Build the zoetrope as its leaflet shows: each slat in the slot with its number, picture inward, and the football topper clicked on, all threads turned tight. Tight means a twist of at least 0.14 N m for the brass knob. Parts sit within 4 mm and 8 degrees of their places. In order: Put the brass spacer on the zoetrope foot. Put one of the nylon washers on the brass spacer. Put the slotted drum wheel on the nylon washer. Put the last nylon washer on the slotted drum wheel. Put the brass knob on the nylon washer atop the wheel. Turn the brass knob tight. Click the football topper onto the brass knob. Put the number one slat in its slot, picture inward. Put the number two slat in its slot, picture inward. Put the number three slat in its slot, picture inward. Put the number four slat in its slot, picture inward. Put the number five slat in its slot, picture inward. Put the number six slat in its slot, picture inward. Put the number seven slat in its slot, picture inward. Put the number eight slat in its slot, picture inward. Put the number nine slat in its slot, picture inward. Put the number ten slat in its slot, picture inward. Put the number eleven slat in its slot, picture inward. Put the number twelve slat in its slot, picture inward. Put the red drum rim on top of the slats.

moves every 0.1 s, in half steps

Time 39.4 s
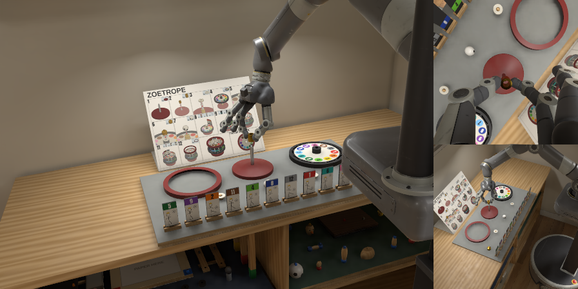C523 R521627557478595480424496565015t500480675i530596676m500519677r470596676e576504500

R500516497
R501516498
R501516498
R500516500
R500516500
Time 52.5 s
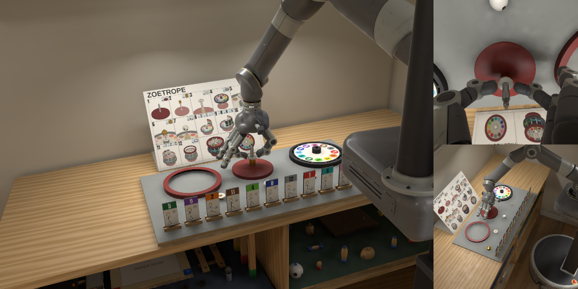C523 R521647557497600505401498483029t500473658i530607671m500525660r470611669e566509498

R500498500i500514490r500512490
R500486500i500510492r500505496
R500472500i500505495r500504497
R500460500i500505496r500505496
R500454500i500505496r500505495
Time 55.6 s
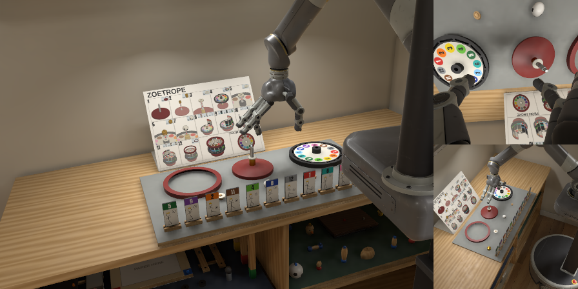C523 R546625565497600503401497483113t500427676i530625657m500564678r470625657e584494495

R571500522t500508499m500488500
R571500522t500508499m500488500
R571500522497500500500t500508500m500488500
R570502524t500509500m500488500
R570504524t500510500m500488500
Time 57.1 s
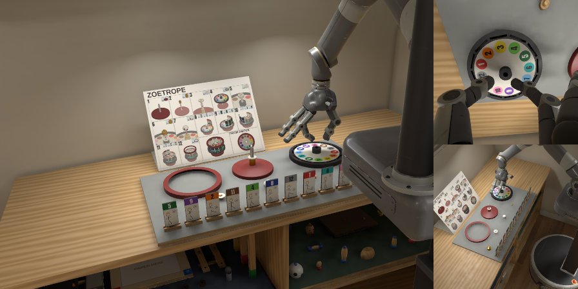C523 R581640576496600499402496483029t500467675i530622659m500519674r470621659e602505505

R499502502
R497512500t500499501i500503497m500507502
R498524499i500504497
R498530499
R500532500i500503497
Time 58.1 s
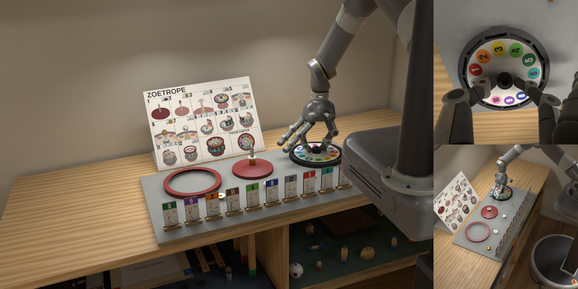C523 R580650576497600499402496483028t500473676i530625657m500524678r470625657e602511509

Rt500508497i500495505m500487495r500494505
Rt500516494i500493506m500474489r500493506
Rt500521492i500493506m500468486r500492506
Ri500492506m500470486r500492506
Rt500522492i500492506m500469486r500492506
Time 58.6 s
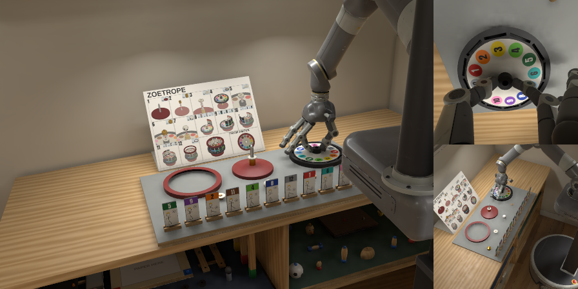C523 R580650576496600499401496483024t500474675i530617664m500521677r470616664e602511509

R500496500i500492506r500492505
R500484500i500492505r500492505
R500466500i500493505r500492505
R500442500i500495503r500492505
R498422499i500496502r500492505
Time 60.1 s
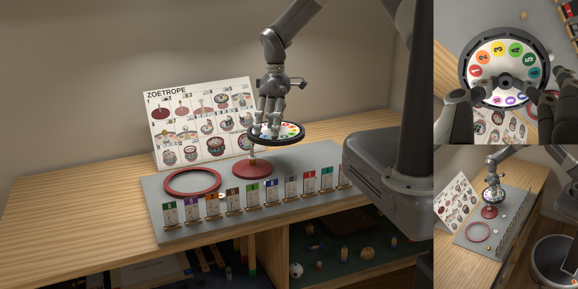C523 R539621562499600497463496407023t500475675i530596676m500522677r470595676e589497499

R409498471500438500500
R428500477500450500500
R451502484499464502500
R471506491500480503500
R488504495502492501500
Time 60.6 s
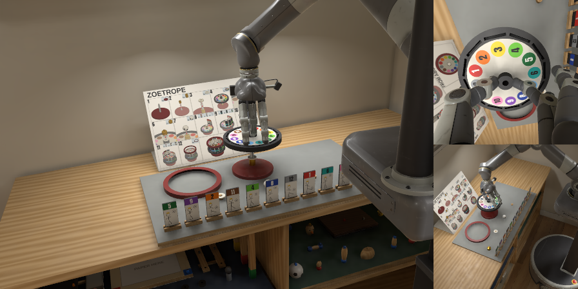C523 R521622557500600496505496400023t500475675i530595676m500522677r470595676e581502500

hold
hold
R503498500
hold
hold
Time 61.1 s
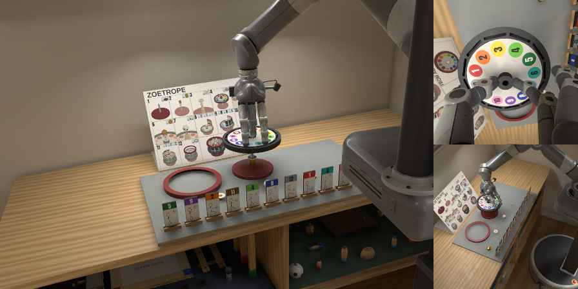C523 R521623556500600497506497400023t500475675i530595676m500522677r470595676e581501500

R500504500500502500500
R500510503498504499500
R500514503
R500514500
R501514498
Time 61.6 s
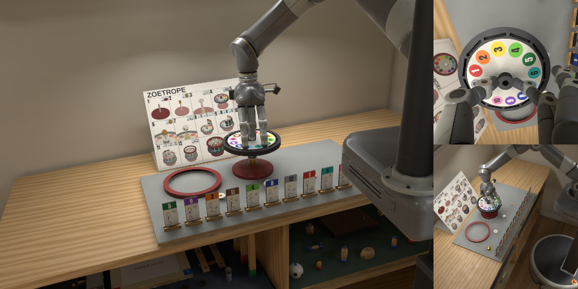C523 R521626557501600496504496400023t500475675i530595676m500522677r470595676e580504501

R501512498
R500512500
R500512500
hold
hold
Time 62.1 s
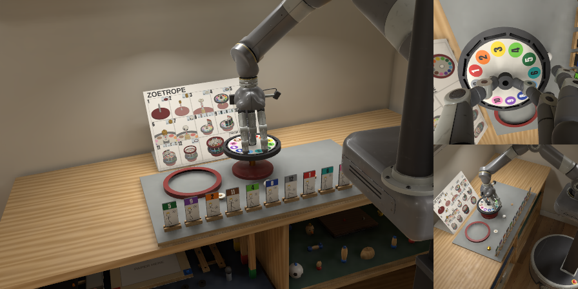C523 R521630557501600496504496400023t500475675i530595676m500522677r470595676e579506502

hold
hold
R500512500
R500526500
R500532500
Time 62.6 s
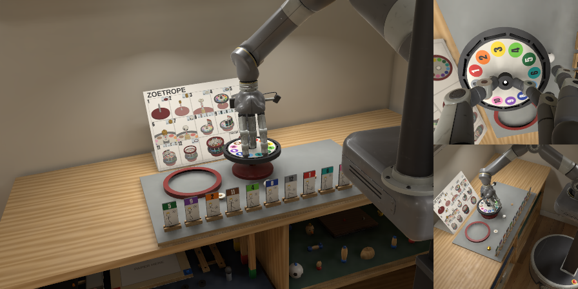C523 R521634557501600496504496400023t500475675i530595676m500522677r470595676e579507503

R500530500t500516494m500476490
R501520498t500506498m500491497
R500510500t500499500m500501500
Rt500498500m500502500
R500500497t500497500m500502500
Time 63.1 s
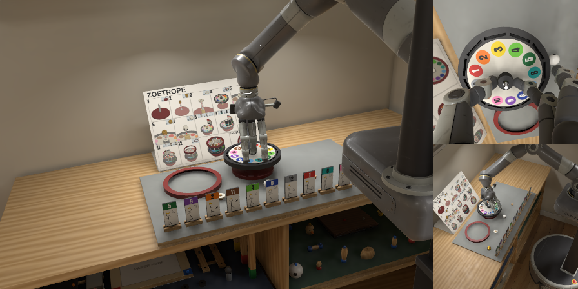C523 R521638557501600496504496400028t500473675i530595676m500525678r470595676e578510504

Rt500496500m500503500
Rt500492500i500514493m500507500r500514492
Rt500491500i500520489r500520489
Rt500494500i500522486m500505500r500522486
R502494501i500515489r500516488
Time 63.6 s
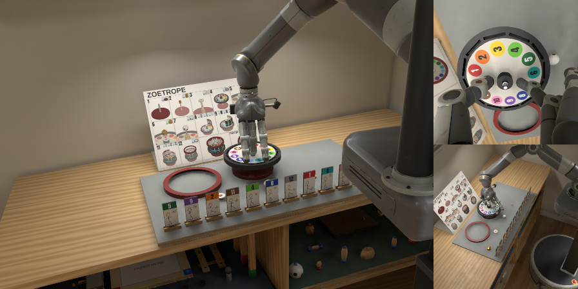C523 R521638556501600496504496400044t500464675i530615665m500531678r470615664e578510504

R500482500i500511491r500510492
R500470500t500501500r500507495
R500464500i500504497
R500466500i500502498
R500472500
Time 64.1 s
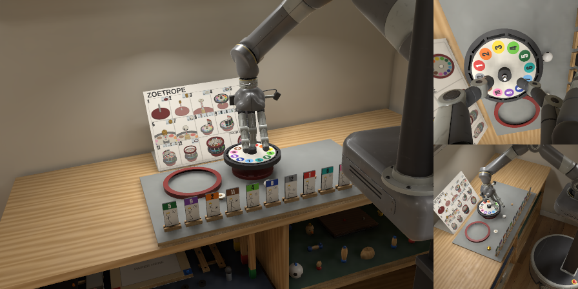C523 R521629556501600496504496400044t500465675i530624658m500532678r470624657e579506502

R500482500
Ri500505496
Ri500505496
hold
Rr500500499
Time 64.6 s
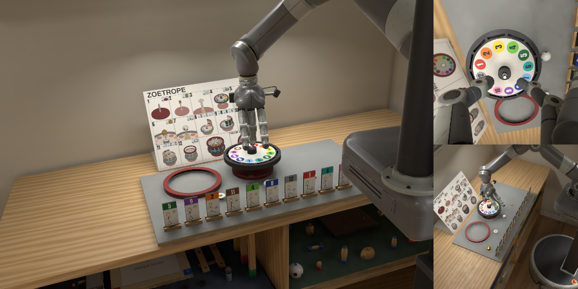C523 R521628556501600496504496400044t500465675i530624657m500532678r470624657e580505502

Rt500497502m500504502
Rt500483506m500519505r500501499
Rt500466506m500539504
Rt500453501m500546500
Rt500458495m500540495
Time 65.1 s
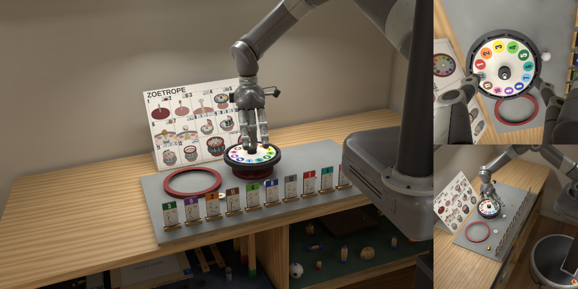C523 R521628556501600496504496400123t500428682i530625657m500575682r470625656e580505502

Rt500472494
Rt500484495
hold
Rt500498499m500499500
R497496492500506500500t500509500m500491500
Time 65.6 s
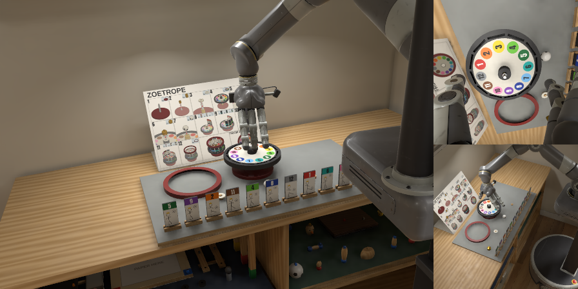C523 R521628556501600496503496400152t500408676i530625657m500589678r470625657e580505502

R490492481500514500500t500512500m500488500
R479492469500520500500t500511499m500489499
R473496458502528501500t500509499m500489499
R470500452503532500500t500507500m500489500
R468498451501532498500t500507500m500488500
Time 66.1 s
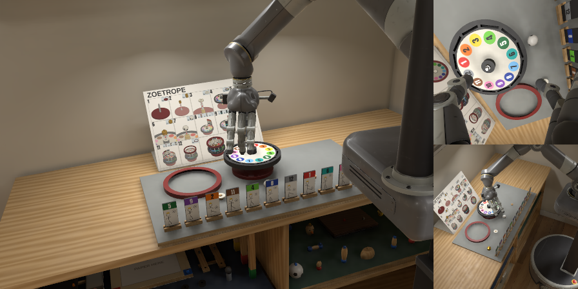C523 R514627546500600497479497402122t500424676i530625657m500570678r470625657e576500497

R467500450500534500500t500507499m500487500
R468500451500534500500t500507499m500488500
R470500450500532500500t500508499m500488500
R467498450501532498500t500508500m500488500
R468500451501534498500t500509500m500488497
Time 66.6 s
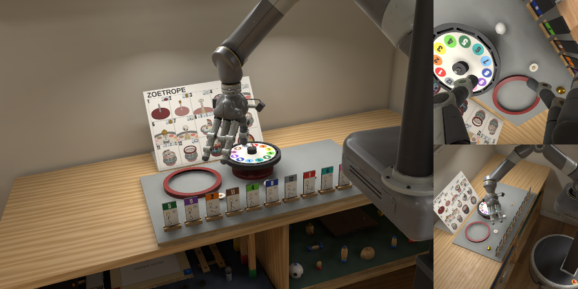C523 R505627532500600498448498415093t500434676i530625657m500551678r470625657e568495490

R468500451500534500500t500510500m500488491
R470502452502532501500t500510500m500487485
R468506451501532498500t500510500m500488486
R470514452501530498500t500510500m500489491
R471524457500528500500t500511494m500491496
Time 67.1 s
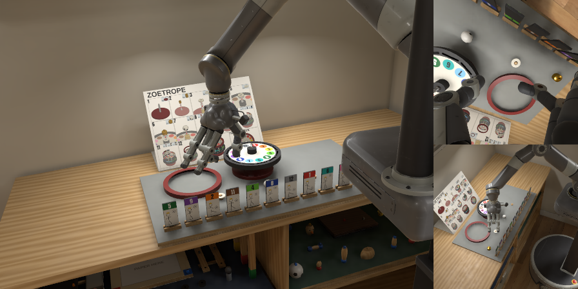C523 R496629519500600500424500435060t500448676i530625657m500531661r470625657e560493482

R476534463500524500500t500512490m500497499
R482544471500520500500t500512485m500496499
R487552478500514500500t500513487m500498500
R493556486500508500500t500510491
R497552495t500507496
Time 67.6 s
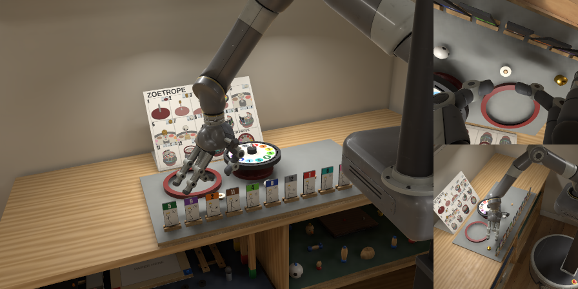C523 R492643512500600499415500447036t500467658i530625657m500527660r470625657e551499481

R498542499t500505499
R500526500t500499503i500498501m500491496r500497503
R502510501t500502501i500499500m500499500r500500501
Rt500502500i500501499m500501501
Rm500504502
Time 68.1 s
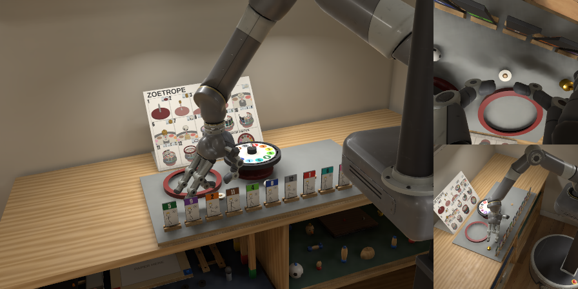C523 R492648513500600500415500447031t500471658i530624657m500525660r470624658e549503483

hold
R500508500r500501499
R500520500
R500528500
R500532500r500502498
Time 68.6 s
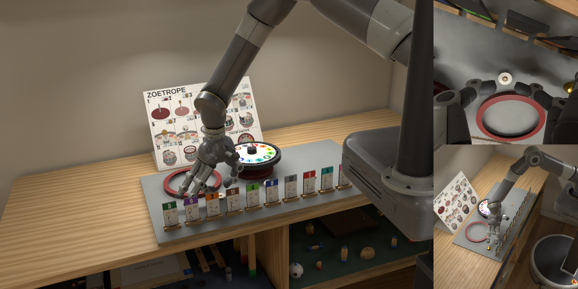C523 R492652513500600500415500447031t500471658i530625656m500526660r470623659e548506484

R503530500
R503526500t500501500m500499500r500502498
R500516500t500509500m500495500
R498510499t500510500r500502498
Rt500504500m500495500
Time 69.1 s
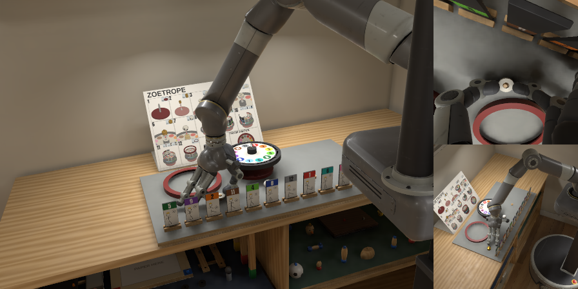C523 R492658513500600500415500447021t500478658i530625656m500522660r470622659e546510485

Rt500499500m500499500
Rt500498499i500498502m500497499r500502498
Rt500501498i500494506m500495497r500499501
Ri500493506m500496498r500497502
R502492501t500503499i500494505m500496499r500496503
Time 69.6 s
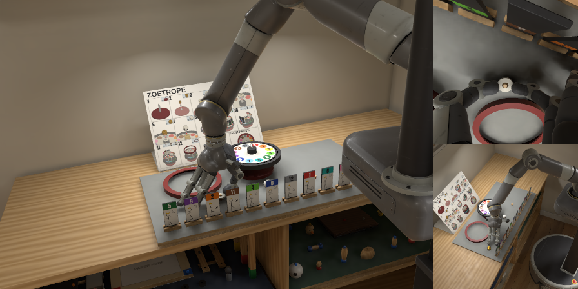C523 R492658512500600500415500447020t500476657i530618663m500520659r470619662e546510485

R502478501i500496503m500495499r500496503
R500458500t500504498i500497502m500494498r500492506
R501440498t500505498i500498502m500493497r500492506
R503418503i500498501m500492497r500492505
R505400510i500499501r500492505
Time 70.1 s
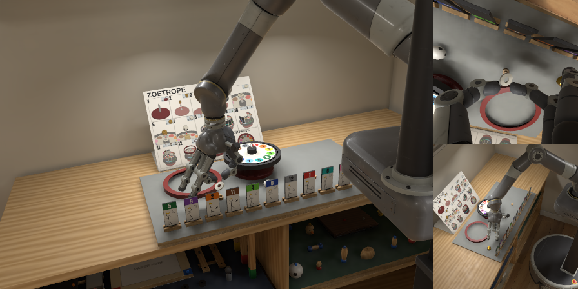C523 R493641513500600500415500447012t500479657i530610669m500515658r470609669e551501482

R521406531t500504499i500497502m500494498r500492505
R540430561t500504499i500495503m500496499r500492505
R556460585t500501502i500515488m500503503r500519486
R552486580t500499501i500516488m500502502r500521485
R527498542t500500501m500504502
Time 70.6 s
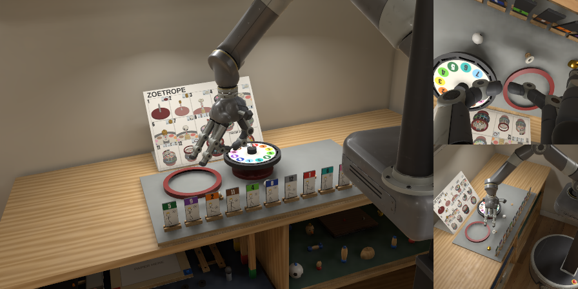C523 R504628530500600499415499447008t500482657i530621660m500513659r470621661e563493485

Ri500506495r500507494
R497500497m500502501
hold
Rt500499501m500501501
R491504495499502502500t500491500m500510500
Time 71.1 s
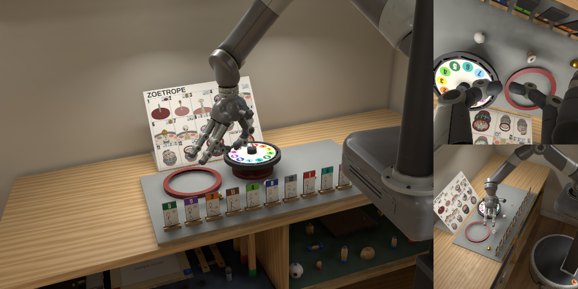C523 R504628530500600499415499447011t500482658i530624658m500516660r470625657e563494486

R478514486497506503500t500482500m500518500
R465522480499510504500t500479507m500523509
R454528473498514506500t500483508
R451530471496516507500
R450532472496516507500
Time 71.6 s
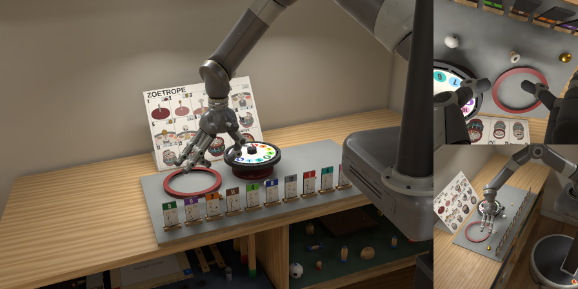C523 R492635524495600497410494457057t500459665i530624658m500540669r470625657e558498486

R450530472498516506500
R450530469499514507500
R451530471498514509500
R451530471498514509500t500499500
R456528475499514507500
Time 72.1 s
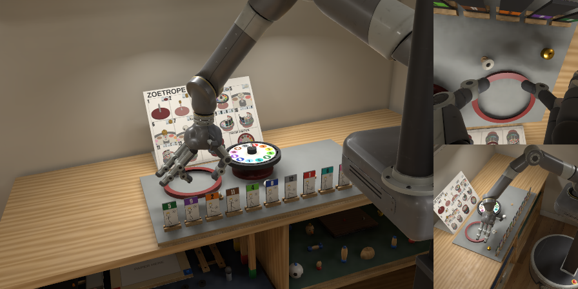C523 R478644515488599496405487471059t500458667i530624658m500540669r470625657e550505485

R463522478500510506500
R479514487499506504500
hold
hold
hold
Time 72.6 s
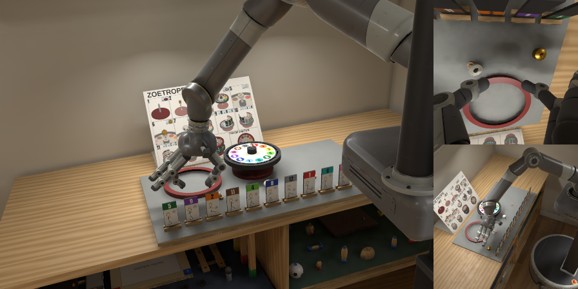C523 R474646513486599496404485475060t500457667i530624658m500540669r470625657e547508485

Rt500500501m500501501
R500504500500502500500t500492509m500510509
R501508498500504500500t500491509m500510509
R503512497500504500500
R503512497500504500500
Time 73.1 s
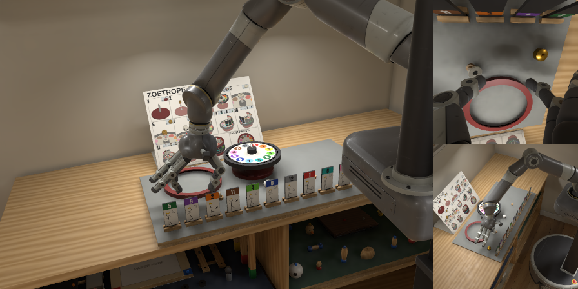C523 R474648513485599496404485478079t500448675i530624658m500550678r470625657e546509485

R501512498500504500500t500499501
R501510498500504500500
hold
hold
hold
R498500499
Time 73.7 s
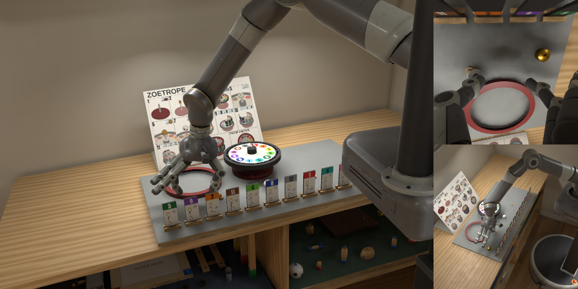C523 R474650513485599497403485480080t500447676i530624658m500550678r470625657e545510485

hold
R498500499
hold
hold
R504504498
R505506497
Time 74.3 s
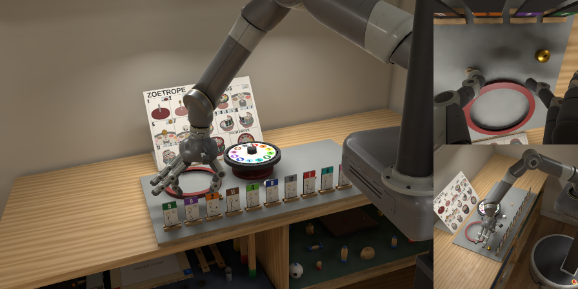C523 R475650512485599497403485480080t500447676i530624658m500550678r470625657e545510485

R504508498
R498506499
R495506496
R493508496t500499500
R491508495
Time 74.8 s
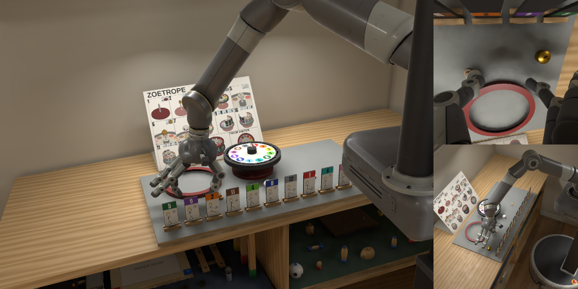C523 R474651512486599497403486480081t500446676i530624658m500550678r470625657e544511484

R492510491
R493512486
R496512483t500504500
R498514477
R501514477t500506501
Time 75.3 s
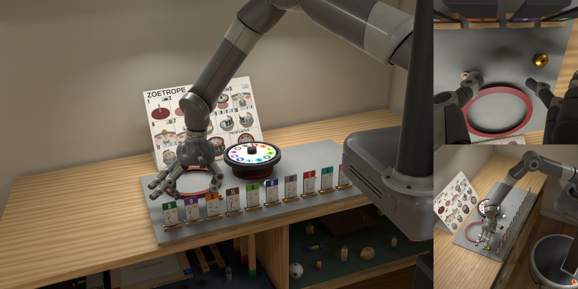C523 R473651510487599498403487479083t500445675i530624658m500550678r470625657e542511482

R505512476
R508512470t500506501
R511512472
R514514475
R517508486t500499500
